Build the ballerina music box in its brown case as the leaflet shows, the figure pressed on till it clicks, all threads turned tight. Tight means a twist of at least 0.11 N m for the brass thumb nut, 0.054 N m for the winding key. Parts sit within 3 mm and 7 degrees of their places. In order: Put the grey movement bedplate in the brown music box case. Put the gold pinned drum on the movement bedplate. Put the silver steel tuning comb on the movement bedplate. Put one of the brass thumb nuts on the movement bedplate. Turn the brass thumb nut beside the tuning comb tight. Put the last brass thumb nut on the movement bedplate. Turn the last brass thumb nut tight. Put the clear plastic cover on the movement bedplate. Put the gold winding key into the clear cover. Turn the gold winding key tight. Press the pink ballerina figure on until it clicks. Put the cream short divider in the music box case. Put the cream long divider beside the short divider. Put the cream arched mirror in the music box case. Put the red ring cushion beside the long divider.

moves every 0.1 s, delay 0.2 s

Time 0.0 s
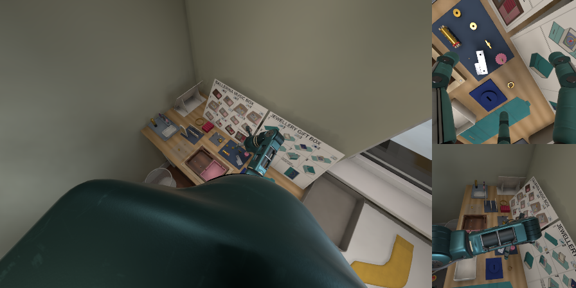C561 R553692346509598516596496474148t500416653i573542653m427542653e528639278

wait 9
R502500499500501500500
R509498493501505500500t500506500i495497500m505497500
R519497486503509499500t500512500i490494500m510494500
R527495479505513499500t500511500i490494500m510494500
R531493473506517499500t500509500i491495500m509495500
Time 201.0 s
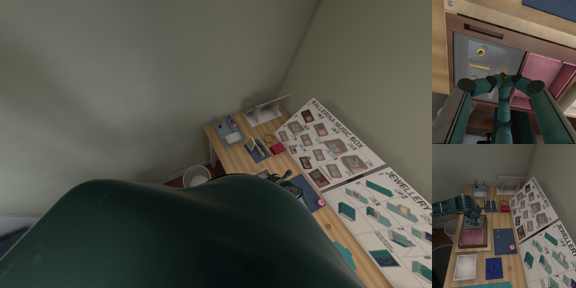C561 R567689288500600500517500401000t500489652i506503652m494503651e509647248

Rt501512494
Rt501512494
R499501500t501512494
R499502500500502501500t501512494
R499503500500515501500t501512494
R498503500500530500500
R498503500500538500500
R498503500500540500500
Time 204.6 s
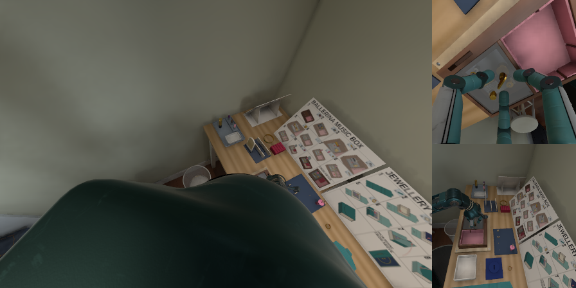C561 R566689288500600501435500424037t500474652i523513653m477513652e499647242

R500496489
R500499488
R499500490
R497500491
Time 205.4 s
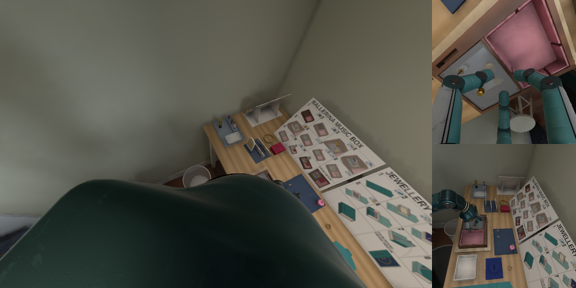C561 R564687281500600501435501424038t500472653i523513653m477513652e494646241

R490500503
R492500506
R494500508
R497500510
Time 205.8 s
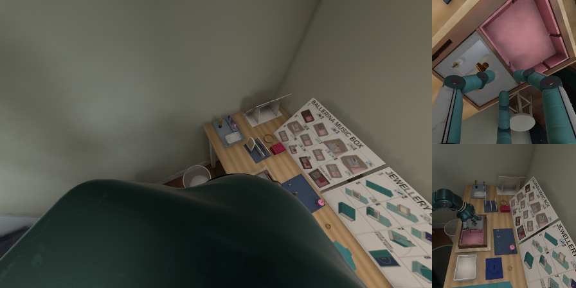C561 R560687281500600500435500424036t500475652i523513653m477513652e491645239

R500500511
R503500510t500498501
R505500508
R508500506
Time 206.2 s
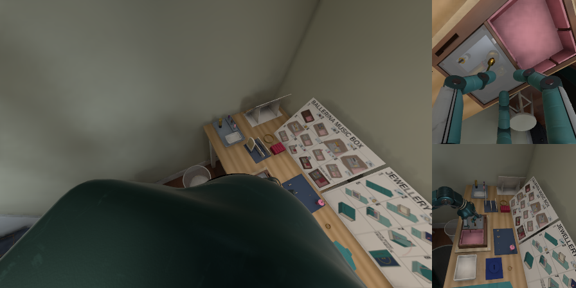C561 R559687285500600500435500424035t500476651i523513653m477513652e492645238

R510500504t500497501
R510500500t500497501
R510500497
R508501494t500497501
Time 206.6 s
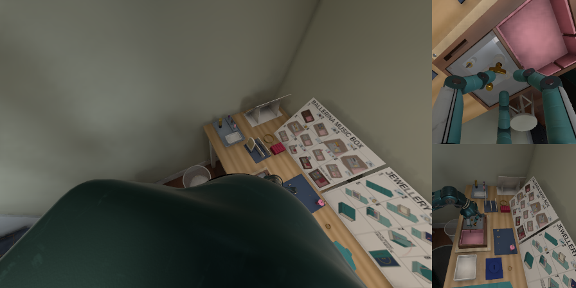C561 R562687287500600500435500424036t500475652i523513653m477513652e496646240

R506501492
R504500490
R501500490
R497500491t500501500
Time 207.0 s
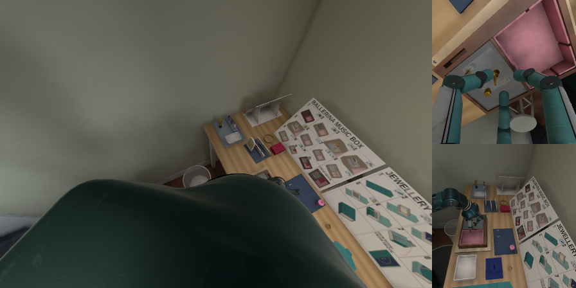C561 R565687285500600501435501424038t500471653i523513653m477513652e497646241

R494500492t500502499
R491500494t500503499
R490500496t500504499
R490500499t500505499
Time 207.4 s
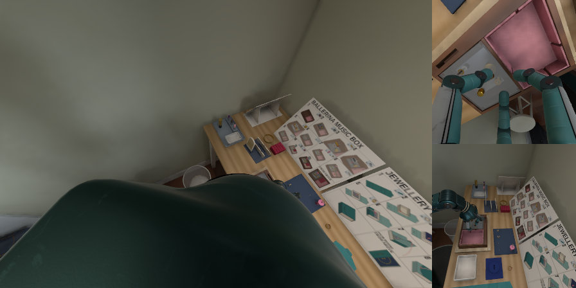C561 R564687281500600501435501424039t500470654i523513653m477513652e494646241

R490501503t500504499
R491501506t500503499
R494500508t500501499
R497500510
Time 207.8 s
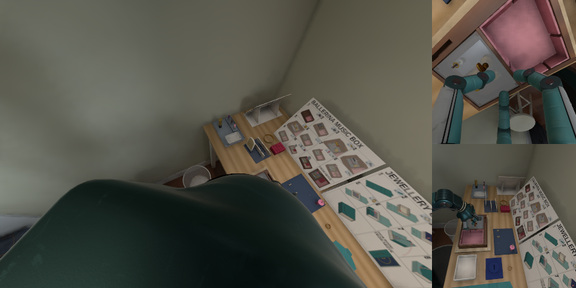C561 R560687281500600500435500424035t500475652i523513653m477513652e491645239

R500500510t500499500
R503500509t500498501
R506500508t500497501
R508500506t500496501
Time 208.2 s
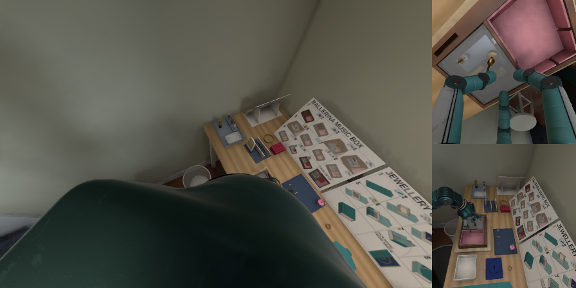C561 R559687285500600500435500424034t500477651i523513653m477513652e492645238

R510500504t500496501
R510500501t500496501
R510500498
R508500494t500497501
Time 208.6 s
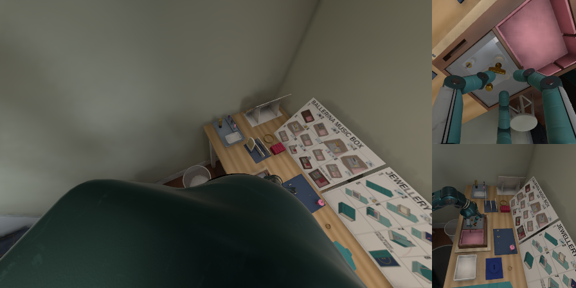C561 R562687287500600500435500424036t500475652i523513653m477513652e496646240

R506500492
R504500490
R501500490
R497500490t500501500
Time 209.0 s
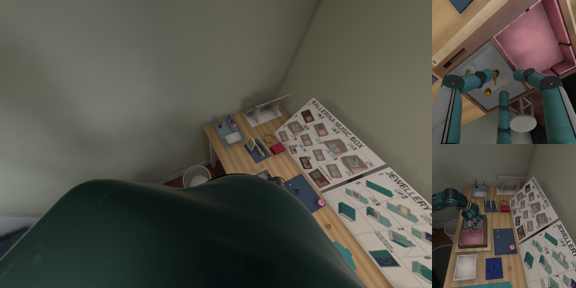C561 R565687285500600501435501424038t500471653i523513653m477513652e497646241

R494501492t500502500
R492501494t500503500
R491500496t500504499
R490500499t500505499
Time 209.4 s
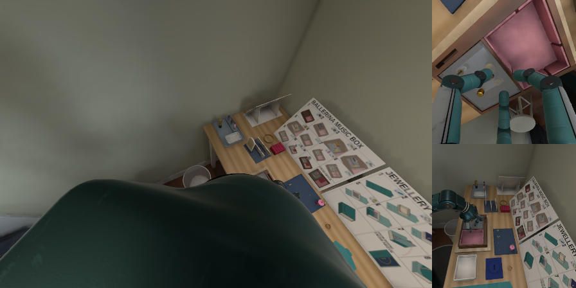C561 R564687281500600501435501424039t500470654i523513653m477513652e494646241

R490500503
R491500506t500503499
R493500508
R497500510
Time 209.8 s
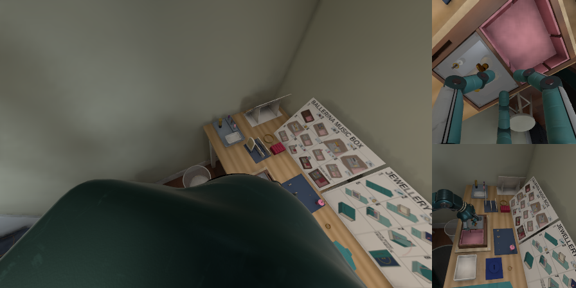C561 R560687281500600500435500424036t500475653i523513653m477513652e491645239

R500500510
R503500509t500498500
R505501509
R508500507t500497501
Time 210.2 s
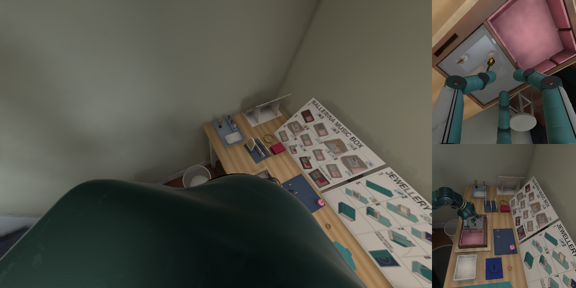C561 R559687285500600500435500424034t500477652i523513653m477513652e492645238

R510500504t500496501
R510500500t500496501
R510500498t500496501
R506500497
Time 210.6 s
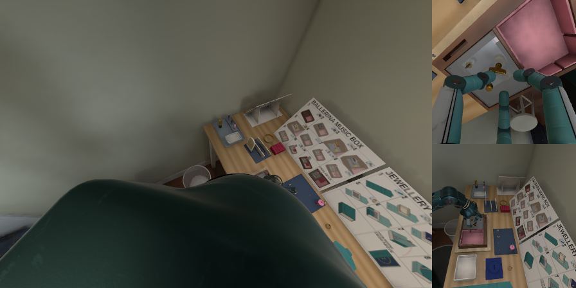C561 R562688287500600500435500424035t500475652i523513653m477513652e496646240

R503500498
Rt500498501
hold
hold
R505501502499495500500
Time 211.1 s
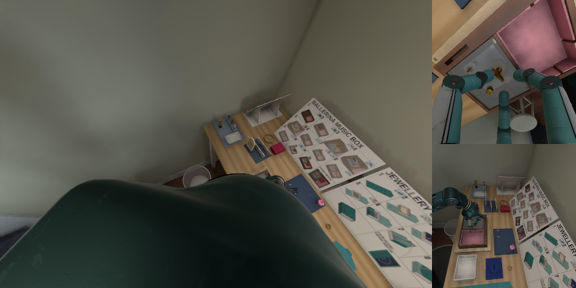C561 R564687287500600501435500424037t500473652i523513653m477513652e497646241

R507501505499488500500t500499501
R506502504500472500500
R503503501500456500500t500501500
R502503500500447500500t500502499
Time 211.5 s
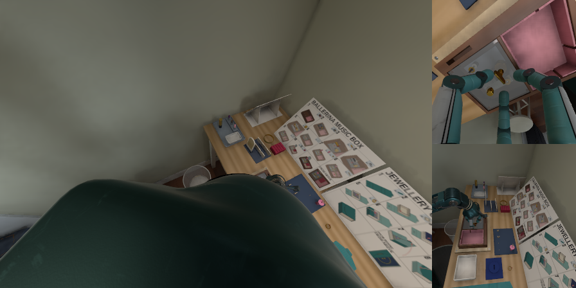C561 R565688288500600500441500419038t500472653i523513653m477513652e499647243

R502502501500449500500
R502501501501467501500
R501500500
R500500499500498501500
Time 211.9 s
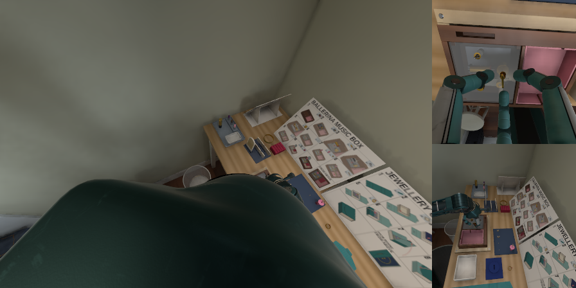C561 R566689288500600500505500400037t500473653i523513653m477513652e507647247

hold
Rt500503500i497498500m502499500
Rt500505500i495497500m504498500
Rm504498500
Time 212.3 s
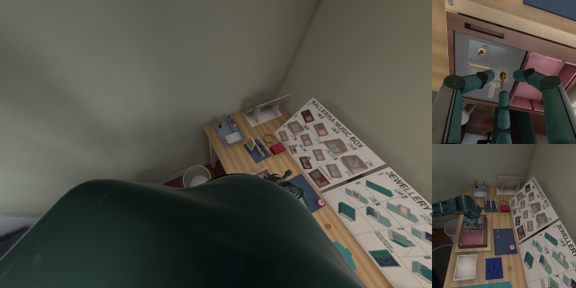C561 R566689288499600500517500401036t500474652i523513653m477513652e510647248

Rt500505500i495497500m504497500
Rt500505500i495497500m504497500
Rt500505500i495497500m504497500
Rt500505500i495497500m504497500
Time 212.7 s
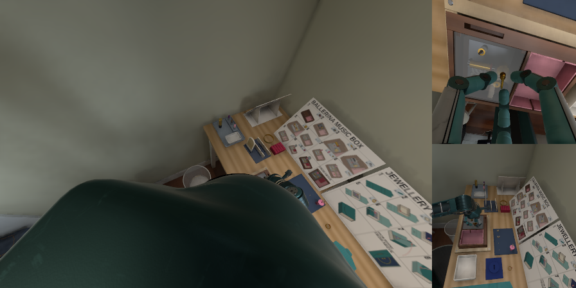C561 R566689288499600500517500401026t500479652i518510653m480511652e509647248

Rt500505500i495497500m505497500
Rt500505500i495497499m505497500
Rt500505500i494497499m500500499
Rt500505500i495497499m500500499
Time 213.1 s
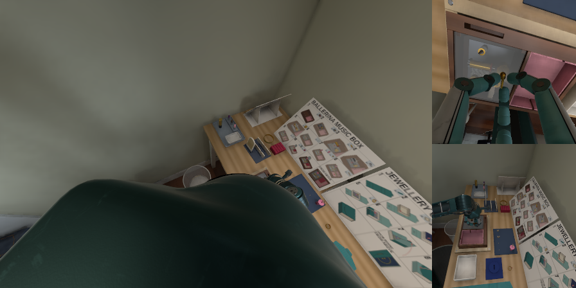C561 R566689288499600500516500401014t500485652i512507653m485509653e510647248

R500500501t500500499i496497500
Rt500502499i499500500m502499499
Rt500507496i493496495m509495495
Rt500512494i488493491m515491492
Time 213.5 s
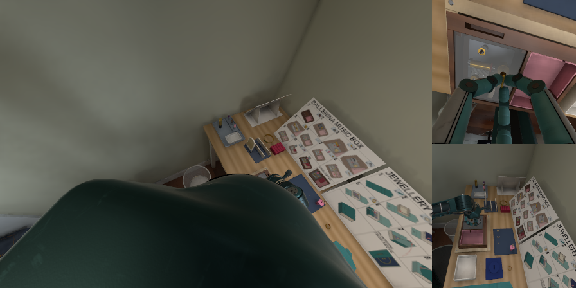C561 R566689288499600500517500401008t500489653i507504653m485509653e510647248

Ri488493491
Ri489494493
Rt500512494i488493492m514492492
Rt500514493i486492491m516491491
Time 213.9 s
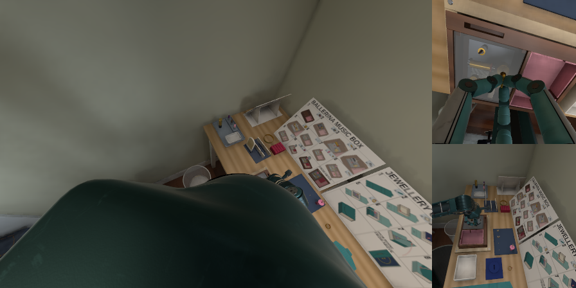C561 R566689288499600500517500401005t500490652i505503651m487508652e509647248

Rt500515492i484491489m517490490
Rm517490490
Rt500515492m517490490
hold
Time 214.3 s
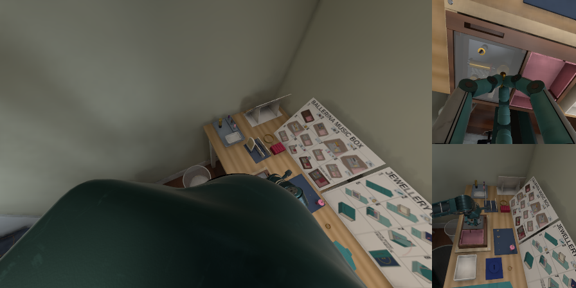C561 R566689288499600500517500401004t500490652i505503651m487507651e509647248

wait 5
R500499501500504499500
R500499501500509499500
R500499501500511500500i485491490m516489490
R500499500500511500500i486491490m516489490
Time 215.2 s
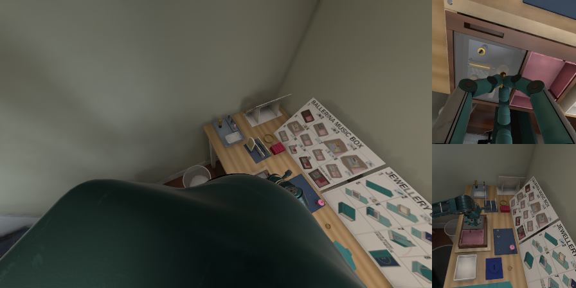C561 R566689288500600500515500401004t500490652i505503651m488507652e509647248

R500499500500511500500i486490490m516489490
R500499501500511500500i486491490m516489490
R500500501500511500500i486491489m516489490
R500500500500510500500t500516491i486490490m516489490
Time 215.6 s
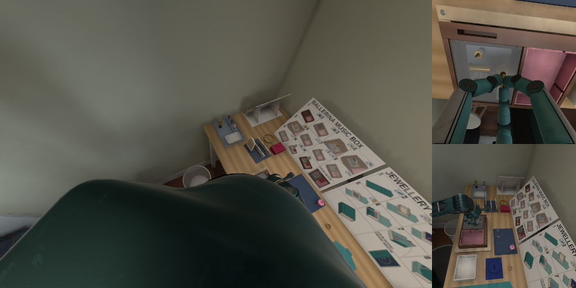C561 R566689288500600500499500400004t500489652i505503651m488507652e506647247

R500499500500510500500i486490490m516489490
R500499501500511500500i487490490m515489490
R500500500500511499500i487490490m515489490
R500499500500511499500i487490490m515488490
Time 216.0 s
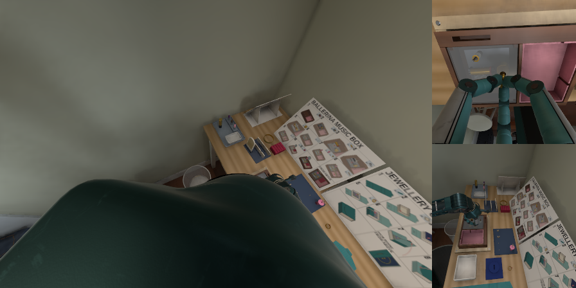C561 R566689288499600500485500401003t500489652i505503651m488507651e504647246

R500499500500511500500i487490490m515488490
R501500501500511500500i487490490m515488490
R501500501500511500500i487490490m515488490
R501499500500511500500i487490490m515488490
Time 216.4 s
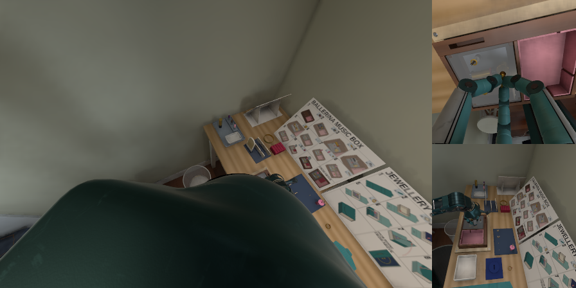C561 R566689288500600500470500405004t500489652i504503651m488507651e502647245

R501500500500511500500i487490490m515488490
R501500500500511500500i487490490m515488490
R500500500500511500500i487489490m515487490
R500500500500511499500i487489490m514487490
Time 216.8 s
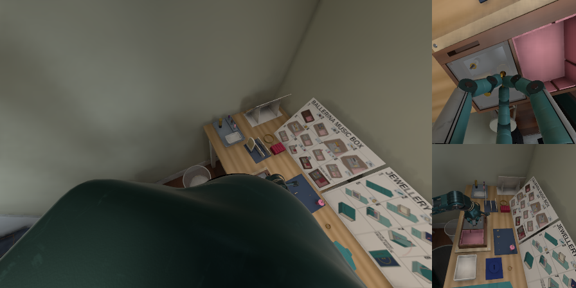C561 R566689288499600501456500410004t500489652i505503651m488507652e501647244

R500500500499511499500i487489490m514487490
R500500499499510500500i487489490m514487491
R501500499500506500500i486488489m514487490
Ri486488489m514487491
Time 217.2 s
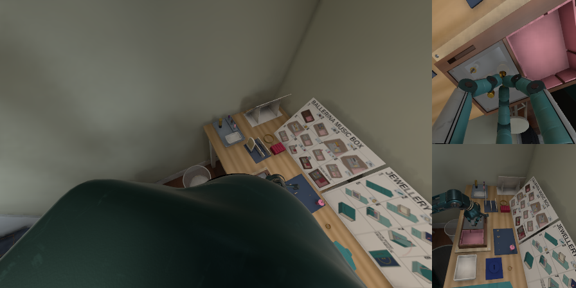C561 R566689288500600500442500418004t500489652i505503651m488507651e499647242

R501500498500501500500i486488489m513487491
Ri485488489m513487491
R500500499t500513494i489490492m510490494
R500500499t500504498i496497498m504497498
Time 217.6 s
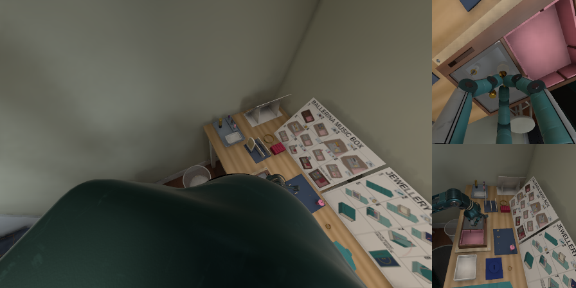C561 R566689288500600501438501422004t500490652i506504652m488507651e499647242

Rt500499500i501500500m499500500
Rt500499500
Rt500499499i501501499m499501499
Rt500498499i502501499m498501499
Rt500494499i507504500m495503500
Rt500487500i513507501m490506501
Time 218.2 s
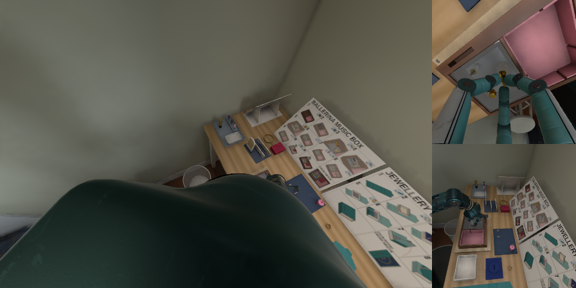C561 R566689288500600501438500422009t500487653i508505652m486508652e499647242

Rt500485500i513508501m490506501
Rt500492500m494504501
Rt500498500m499501500
hold
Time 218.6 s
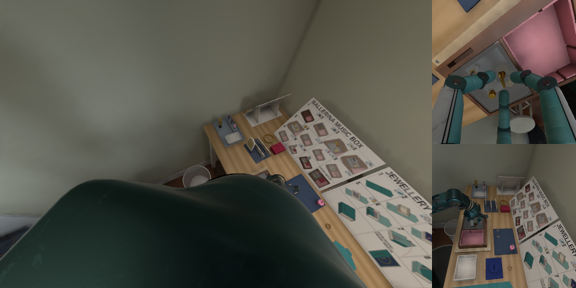C561 R566689288500600500438500422034t500473652i520511652m477513652e499647242

hold
hold
R502488499501500498500
R507478498503500495500
R517478496507499488500
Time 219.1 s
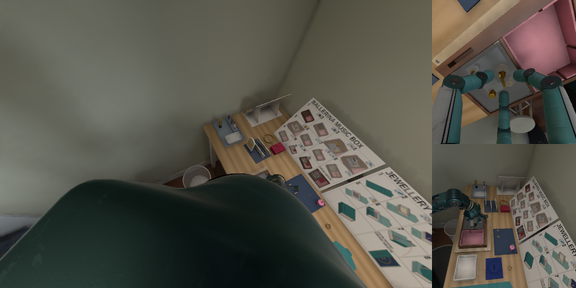C561 R566689288500600501438500422036t500473652i523513652m477513652e499647242

R526485493510498481500
R532490492511497477500
R535493491509497476500
R542495490505497479500
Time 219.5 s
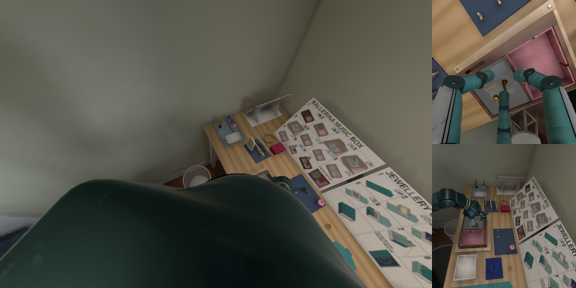C561 R574680286520597512442521422036t500473652i523513652m477513652e495646242

R549497490500496482500
R553499490496495488500
R554500490493494494500
R554500489492494500500
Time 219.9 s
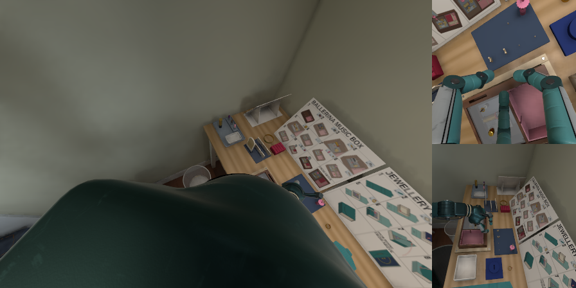C561 R594678283545587518455540420036t500473652i523513652m477513652e494646244

R553502490491495506500
R549504491491495514500
R545505492491496520500
R541505493491497523500
